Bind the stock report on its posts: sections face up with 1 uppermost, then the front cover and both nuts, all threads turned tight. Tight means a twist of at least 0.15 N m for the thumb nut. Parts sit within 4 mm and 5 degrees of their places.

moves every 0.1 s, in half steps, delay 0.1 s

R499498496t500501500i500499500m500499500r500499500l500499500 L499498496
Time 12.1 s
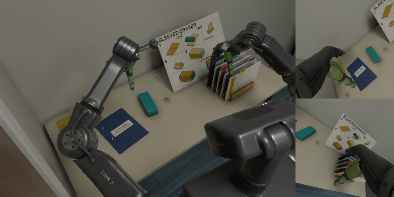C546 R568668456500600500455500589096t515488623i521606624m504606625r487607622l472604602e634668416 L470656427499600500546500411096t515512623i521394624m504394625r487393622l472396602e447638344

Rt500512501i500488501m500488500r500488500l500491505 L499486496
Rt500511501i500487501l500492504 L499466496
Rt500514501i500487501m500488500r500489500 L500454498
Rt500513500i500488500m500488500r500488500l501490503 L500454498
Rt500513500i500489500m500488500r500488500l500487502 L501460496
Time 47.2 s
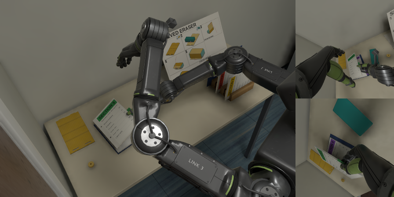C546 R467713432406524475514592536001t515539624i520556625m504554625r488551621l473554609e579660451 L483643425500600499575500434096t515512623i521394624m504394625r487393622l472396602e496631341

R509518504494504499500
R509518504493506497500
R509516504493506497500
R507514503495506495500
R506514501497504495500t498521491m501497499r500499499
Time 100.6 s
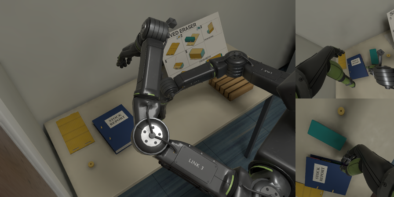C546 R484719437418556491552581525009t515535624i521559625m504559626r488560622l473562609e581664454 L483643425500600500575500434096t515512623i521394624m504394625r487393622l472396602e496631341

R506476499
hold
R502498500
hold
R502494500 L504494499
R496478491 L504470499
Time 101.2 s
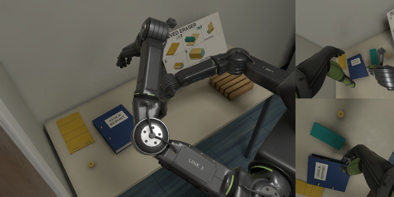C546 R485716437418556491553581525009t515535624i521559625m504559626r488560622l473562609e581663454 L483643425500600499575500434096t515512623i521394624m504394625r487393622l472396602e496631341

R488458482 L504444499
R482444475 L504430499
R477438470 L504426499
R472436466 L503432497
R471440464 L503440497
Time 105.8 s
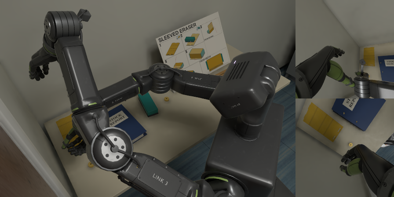C546 R414694378424556467543581540009t515535624i521559625m504559626r488560622l473562609e503655420 L427621390500600499592500460096t515512623i521394624m504394625r487393622l472396602e475620325

R504550501e500548500 L504550501e493550496
R502548501e498548500 L504548501e493548497
R502540501e500544498 L502540500e498542500
R502534501e500540498 L502534500e501540504
R502534501e500538498 L504536501e501540504
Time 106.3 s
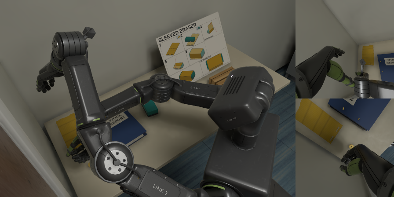C546 R414707378424556467543581540009t515535624i521559625m504559626r488560622l473562609e503667421 L427634390500600499592500460096t515512623i521394624m504394625r487393622l472396602e474632324

R502536501e500540498 L504538501e500540502
R504534499e500540498 L502536500e501540504
R504532499e499538496 L502532500e504538507
R502522500e501532496 L504524501e509530512
R502508501
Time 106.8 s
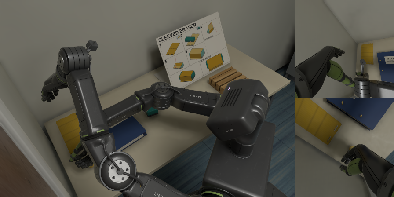C546 R414717378424556467543581540009t515535624i521559625m504559626r488560622l473562609e503677420 L427644389500600499592500460096t515512623i521394624m504394625r487393622l472396602e475643325

hold
hold
hold
hold
hold
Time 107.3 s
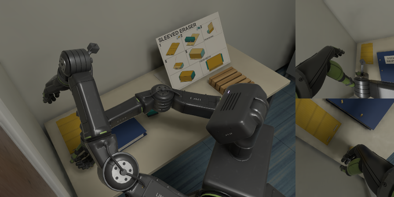C546 R414717378424556467543581540009t515535624i521559625m504559626r488560622l473562609e503677420 L427645390500600499592500460096t515512623i521394624m504394625r487393622l472396602e475643325

Rt500495501i501507502m500503500r500499499
Rt500481503i501522504m500515503r501489492l501495498
Rt500465502i502536502m501531503r502480474l506482487
Rt500460498i502535498m502535501r502482458l508475467
Rt500471495i502525495m502532497r501491459l505484458
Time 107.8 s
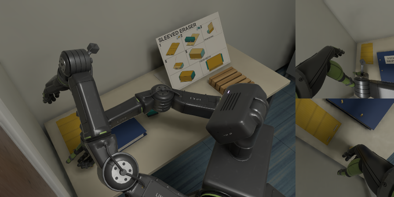C546 R414718378424556467543581540072t515503627i523593628m505587629r490540595l479543594e503677420 L427645390500600499592500460096t515512623i521394624m504394625r487393622l472396602e475643325

Rt500485496r501499475
Ri500506498r500501490l500502485
hold
Rr500500498l500500498
Rt500501501i500498501m500499500r500501497l500500497 Lt500499500i500501500m500501500r500501500l500501500
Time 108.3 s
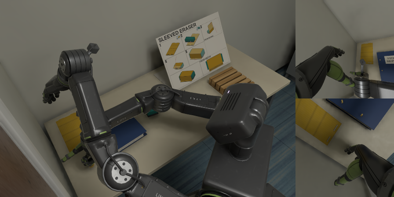C546 R414718378424556467543581540096t515488623i524606624m506606625r490539569l479539563e503677420 L427645390500600499592500460096t515512623i521394624m504394625r487393622l472396602e475643325

R509488510503494505500t500517502i500484502m500488500 Lt500496501i500505501m500505500r500505500l500503502
R516472527507486515500i500485501r500501498 Li500506501
R523454546513478522500t500512501i500488500m500489500 Lt500492501i500507501m500505500r500505500
R530444559518472527500t500504500i500492499m500488500 Li500506500m500505500r500505500l500502501
R538440567523468530500i500489500m501488500 Lt500494500i500505500m500505500r500505500l500503502
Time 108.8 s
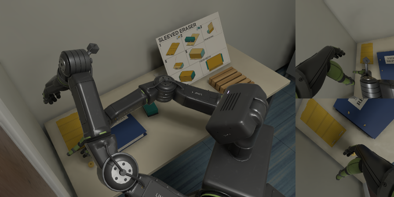C546 R417710385422550461527582550072t515505627i524590625m506593626r490540566l479539560e507674430 L427645390500600499592500460089t515505624i521402626m504399625r488399622l472399604e475643325

R544438576530464532500t500500498i500488500m501488500 Lt500496500i500504500m500505500r500505500
R552440584536462533500t500506499i500488500m500488500 Lt500496500i500505500m500505500r500505500l500502501
R557448587540464530500t500509500i500495500m500493500 Lt500495500i500505500m500505500r500505500l501505502
R561456588541466525500t500510500i500495500m500494500 Lt500495500i500504500m500505500r500505500l500505502
R565464588544466521500t500511500m500497500 Lt500495500i500505500m500505500r500505500l500505502
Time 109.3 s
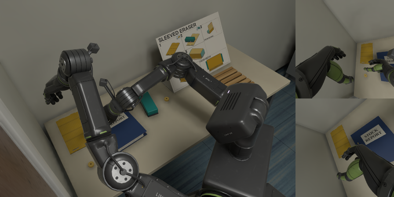C546 R433694409425542449480559578048t515512625i524575625m506575626r490540566l479539560e529667462 L427645390500600499592500460072t515497624i521411625m504408625r488408622l473408608e475643325

R569476587547468516500t500501500i500499500m500499500 Lt500495500i500505500m500505500r500505500l500506501
R573484586548468512500t500505499i500496499m500495499r500500499l500501499 Lt500495500i500505500m500505500r500505500l500505500
R575492583549470507500t500505500i500499500m500499500r500501500 Lt500496500i500505500m500505500r500505500l500503500
R576500581548472503500t501508499i500496500m500496499r500500499e603510544 Lt500496500i500505500m500505500r500505500l499499499
R577510577549472499500t501516497i499494499m500494498r500500497l500500498e603512536 Lt500496500i500505500m500505500r500505500l499497498
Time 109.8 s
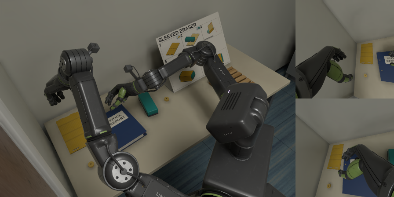C546 R453692433435558451452518586035t515521624i524571625m506571625r490540566l479539559e557668479 L427645390500600499592500460058t515490624i521418625m504416625r488416622l474418611e475643325

R579516574548470495500t500501500i500502500m500501500r500500501l500500501e601520528 Lt500496500i500505500m500505500r500505500l499496498
R578524570545470490500t499496501r500500501e597524521 Lt500496500i500505500m500505500r500505500l499494498
R579530566544470486500i501505501l500500501 Lt500496500i500505500m500505500r500505500l499492498
R580534562543470484500 Lt500496500i500505500m500505500r500505500
R579538560543470482500m500501500 Lt500496500i500505500m500505500r500505500
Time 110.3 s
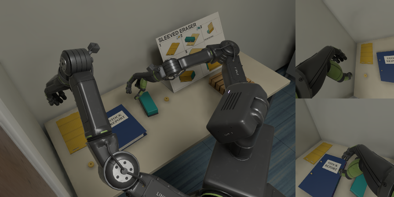C546 R475700453454582465430491571035t515521625i524572626m506572625r490540566l478539560e584676484 L427645390500600499592500460044t515485624i521426625m504424625r488423622l473412609e475643325

R579544556540468478500 Lt500496500i500505500m500505500r500505500
R575546550537468475500 Lt500496500i500505500m500505500r500505500
R572546545535470475500 Lt500496500i500505500m500505500r500505500
R567546540531470474500 Lt500496500i500505500m500505500r500505500
R560544536525472476500 Lt500496500i500505500m500505500r500505500
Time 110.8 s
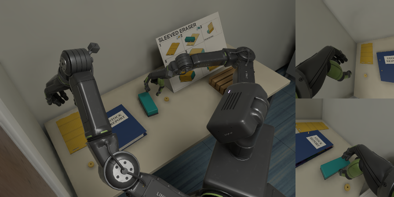C546 R497714468481597486411489544036t514521625i524572626m507572625r490540566l478539559e600684483 L427645390500600499592500460031t516479624i521434626m504432625r488431622l472410609e475643325

R554540529522476479500 Lt499496500i500506500m500505500r500505500
R546538522518480479500 Lt499496500i500506500m500505500r500505500
R537536518514484482500 Lt500496500i500506500m500505500r500505500
R523534511510488490500 Lt500496500i500506500m500505500r500505500
R512532506505494495500 Lt500495500i500506500m500505500r500505500
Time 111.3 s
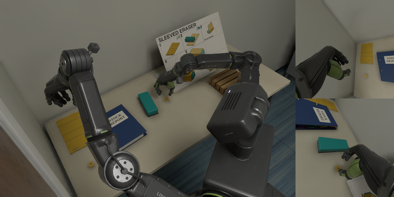C546 R508725475499600499403499526036t514521625i524572626m507572625r490540566l478539559e607688481 L427645390500600499592500460017t515473625i521443626m504439625r488439622l472410609e475643325

R504522501 Lt500495500i500506500m500505500r500505500
R501508498 Lt500495500i500505500m500505500r500505500
R501500498 Lt500495500m500505500r500505500
R501498498 Lt500495500m500505500r500505500
Lt500495500m500504500r500504500
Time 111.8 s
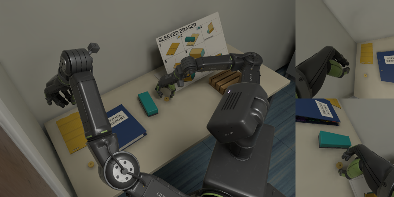C546 R509728475500600500403500525036t514521625i524572626m507572625r490540566l478539559e607689481 L427645390500600499592500460002t515466625i521449626m504447626r488447622l472410609e475643325

Lt500495500
Lt500495500
R499498496 L499498494t500495500
Lt500499499i500501499
R499496496 Lt501490496i500506497m500503498
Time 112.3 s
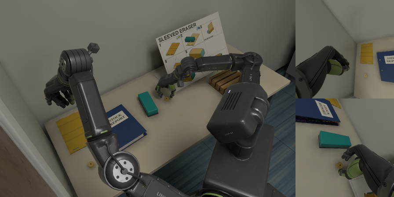C546 R509728475500600500403500526036t514521625i524572626m507572625r490540566l478539559e607689481 L427645390500600499592500460000t515460625i521449626m504449626r488449622l472410609e475643325

Lt502478490i499513494m500506496l500501500
Lt504470486i498516493m500508496
R501498498 Lt503480492i498512495m500505498
R501502496 Lt502492496i498507497m500502499l500501500
R503506495 Lt500503500i498502499m501499500
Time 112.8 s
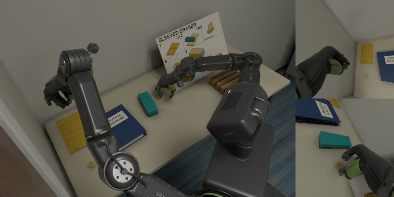C546 R509729475500600500403500526036t514521625i524572626m507572625r490540566l478539559e607689481 L427645390500600499592500460000t514454622i521448626m503451624r488449622l472411609e475643325

R505508495 Lt501503500i500502499
R505508495 Lm500499501l500501500
R501508496
R500508498
R501508498 L501498496i500502500
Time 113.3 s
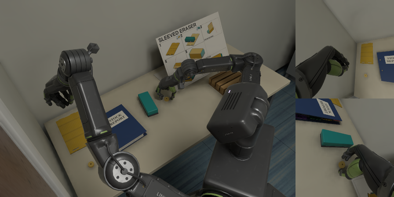C546 R509732474500600500403500525036t514521625i524572626m507572625r490540566l478539559e608690481 L427645390500600499592500460000t514458623i521449625m504450625r488449622l472413609e475643325

R501506498
R501506498 Lm500501500
R500508498 Li500502499
R500508498
R501498498
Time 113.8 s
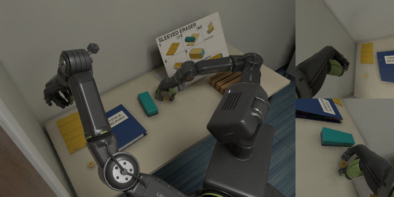C546 R509734474500600500403500526037t514520625i524572626m507572625r490540566l478539559e608690481 L427645389500600499592500460000t514458623i522449626m504451625r488449622l472413609e475643325

Rt501501500
hold
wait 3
Rt501505499i500495499m500497500
Rt500506500i500494500m500490500 Li499502499
R500496498m500495500
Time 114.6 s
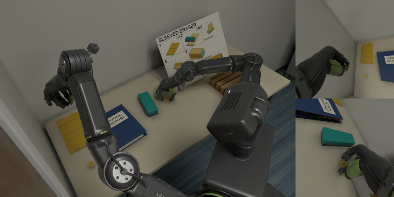C546 R510734474500600500403500526032t515523624i524570625m506571625r490540566l478539559e608690481 L427645389500600499592500460000t514458623i522449626m504451625r488449622l472413609e475643325

Rt500504500i500496500m500495500
Rt500504500i500495500m500497500
Rt500501500i500499500m500499500
Rt500507498i499497499m500497499r500500499l501500499
Rt501510497i499496498m500496498r500500497l501500497
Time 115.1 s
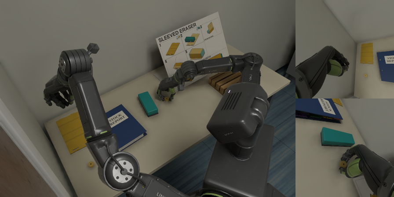C546 R509733474500600500403500526020t515528624i524564625m507564625r490540566l479539559e608690481 L427645390500600499592500460000t514458623i521449625m504451625r488449622l472413609e475643325

Rt500505499i499498500m500497499
Rt500505499i500498500m499496499r500500497
Rt500506498i500497499m499496498r500500497l500500498
Rt500508498m500495498l500500498
Rt500509498i499496499m500494498r500500497l500501498
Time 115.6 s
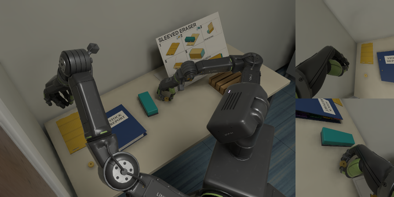C546 R509733474500600500403500526018t515530624i524563625m506564625r490540561l479540556e608690481 L427645389500600499592500460000t514458623i521449625m504451625r488449622l472413609e475643325

Ri499496499r500500497l501501498 L501498498
Rt501510498l500501498 L508492506509494504500
Ri499495499r500501498l500501498 L513484522519488510500
Rl500500498 L520482532526482516500
Rm500494498r499501498l500501498 L526484541531478519500
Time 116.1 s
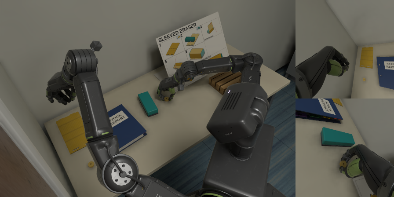C546 R509733474500600500403500526018t515530624i523562625m506563625r491541558l479541552e608690481 L429642395492599511594511468000t514458623i521449625m504451625r488449622l472413609e474643322

Rr499501499 L536504549534474523500
L546532555533474527500
Rt500510497i500496499m500495498r500502499 L549558550525478529500
Rt500509497 L549576544518482527500
L546584539509488522500
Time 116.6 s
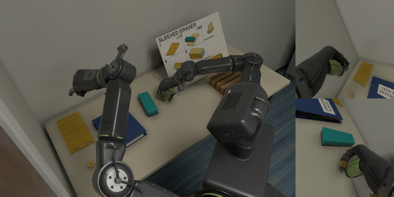C546 R509733474500600500403500526017t515530624i524562625m506563625r490543556l478542551e608690481 L440653410463588531591540494000t514458623i521449625m504451625r488449622l472413609e471648321

L543590533503492520500
Rt501511498m500494498 L541592527498496519500e492530537
Rt501512497i499495498 L541592525494500518500
Ri499494498m500493497 L540592524491504516500e507510539
L538594522487506515500e513504540
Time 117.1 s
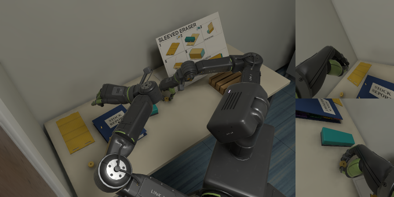C546 R509733474500600500403500526017t515530624i524562625m506563625r490543556l478542551e608690481 L450675417449581529583555495000t514458623i521449625m504451625r488449622l472413609e469654328

Ri499495499 L537592518483508516500
L537594520479512517500
L537592520473520518500
L537592520470524519500e499544539
Rt501510497m499494498 L536582521467528518500e489562531
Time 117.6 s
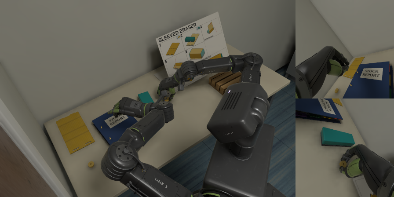C546 R509733474500600500403500526017t515530624i524562625m507563625r490543556l478542551e608690481 L461704424437575520569566469000t514458623i521449625m504451625r488449622l472413609e472661342

L531568519465532516500e488558519
Ri499496499 L524550517465534516500e487548505
L520532514468534513500e489530496
L515518511472530511500e491506490
Rt501511497i499495498 L510512510475528508500
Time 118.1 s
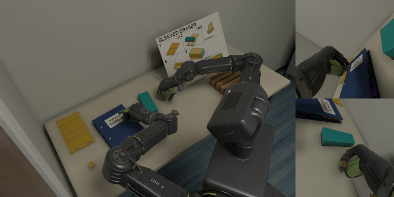C546 R509733474500600500403500526017t515530624i523562625m506563625r490543556l478542551e608690481 L467717429432572517545558432000t514458623i521449625m504451625r488449622l472413609e469671343

L503516514479524507500
L493524516485518506500
Rt501513497i499494499m500493498 L487526515491510504500
Ri499494498m500493497 L485522514496504501500
Ri499493498 L492512508
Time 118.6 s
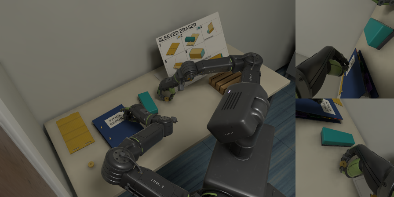C546 R509733474500600500403500526017t515530624i523562625m506563625r490543556l478542551e608690481 L465723433431571517532550419000t514458623i521449625m504451625r488449622l472413609e468671343

Rt500511497i500495498m500494498 L496504501
Rt500510497i500496499m500495498
Rt500508498i500497499m500496499
Rt500507498
R501492498i499497499
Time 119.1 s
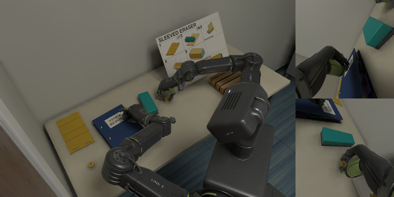C546 R509733474500600500403500526017t515530624i524562625m506563625r490543556l478542551e608690481 L465724434432571517532550419000t514458623i521449625m504451625r488449622l472413609e468672344

R501484498t500506498i499498499r500500501l500500501
R499474496t501507498
R497468497t501509498i499497499m500495498
R488462491500498500500t501513497i499495499m500493497
R471454482500496500500t501514496i499494498r500500499
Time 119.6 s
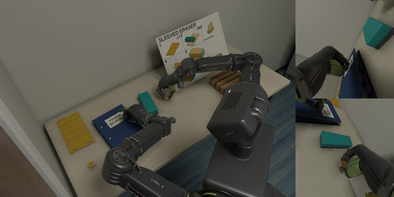C546 R508727473500600500403500525017t515530624i523562625m506563625r490543557l478542552e606688481 L465724434432571517532550419000t514458623i521449625m504451625r488449622l472413609e468672344

R455442473500494500500l500500499
R445432467502492500500t501512496
R438428461500490500500t501512497
R432428454500490500500
R429430449500488500500t501513496m500493497e415446497
